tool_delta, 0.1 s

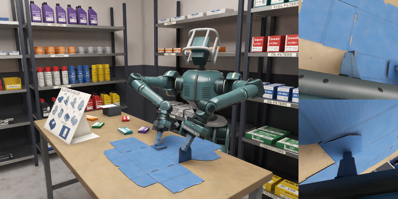R 34 479 1186, -28 81 -52, 50 -34 -80, 0. L 152 426 994, -48 86 -16, -53 -14 84, 0. Base. Camera 1303, 0 20 98, 100 1 0

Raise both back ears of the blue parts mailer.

R503499505500501500501 L490525520488500493500 B500500500
